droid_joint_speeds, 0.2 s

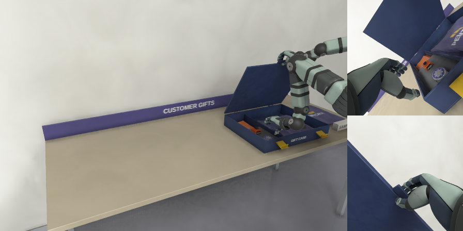R joints 132 6 45 82 37 33 -13, 710 -55 469, 69 0 -73, 73 -1 69, 21, tips 13 22 104, 18 56 105, 3 56 105, -11 56 102. L joints 112 -1 12 129 37 82 27, 474 172 163, 49 -5 -87, -87 7 -49, 58, tips 12 -4 104, 17 -75 106, 3 -74 106, -10 -75 102. Torso joints 831. Base. Camera -513 1201 813, 84 -37 -40, -40 -92 -1

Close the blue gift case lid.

[-0.07, -0.10, 0.00, -0.20, -0.02, -0.07, -0.04, 0.76, 0.000, 0.000, 0.000, 0.000, 0.000, 0.000, 0.000, 0.000, 0.000, 0.000, 0.000, 0.000, 0.00, -0.01, -0.01, 0.00, 0.00, 0.01, 0.01, 0.28, 0.000, 0.000, 0.000, 0.000, 0.000, 0.000, 0.000, 0.000, 0.000, 0.000, 0.000, 0.000, 0.000, -0.024, -0.021, -0.01]
